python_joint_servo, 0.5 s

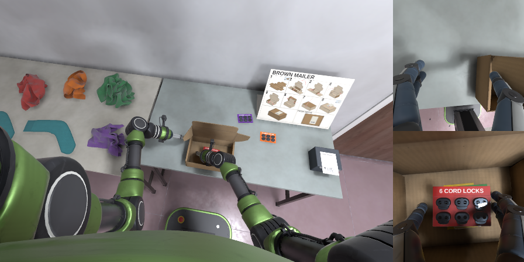R joints -28 -1 69 41 -36 82, 472 3 800, 43 -3 -90, 0 -100 4, 121, tips 0 -69 146, 12 68 147, -12 69 146. L joints 16 -2 86 53 -85 59, 501 211 897, 36 -16 -92, -5 -99 16, 123, tips 0 70 146, 12 -70 147, -12 -70 147. Torso joints 798. Base. Camera 92 12 1785, 46 8 -89, 17 -99 0
right.servo_j([-0.496, -0.015, 1.208, 0.710, -0.631, 1.434])
right.gripper.move(0.121)
right.move_thumb(0.000, -0.069, 0.146)
right.move_index(0.012, 0.068, 0.147)
right.move_middle(-0.012, 0.069, 0.146)
left.servo_j([0.273, -0.042, 1.508, 0.927, -1.479, 1.036])
left.gripper.move(0.123)
left.move_thumb(0.000, 0.070, 0.146)
left.move_index(0.012, -0.070, 0.147)
left.move_middle(-0.012, -0.070, 0.147)
torso.move(0.798)
base.move(0.000, 0.000, 0.000)

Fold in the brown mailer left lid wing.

right.servo_j([-0.498, -0.002, 1.163, 0.718, -0.612, 1.418])
right.gripper.move(0.117)
right.move_thumb(0.000, -0.068, 0.146)
right.move_middle(-0.012, 0.063, 0.148)
left.servo_j([0.043, -0.161, 1.677, 0.900, -1.150, 1.143])
left.gripper.move(0.125)
left.move_thumb(0.000, 0.073, 0.144)
torso.move(0.797)
